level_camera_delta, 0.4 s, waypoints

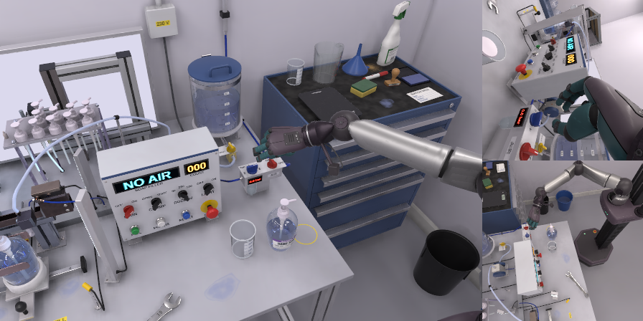R 72 672 765, -41 78 47, -90 -26 -34, 24, tips 15 27 124, 24 67 125, 6 66 125, -10 41 63, -22 40 58. Camera 1756, 0 67 74, 100 0 0

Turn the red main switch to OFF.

R391485387513510529499t500500500i500499500m500500500r500499503l500500501
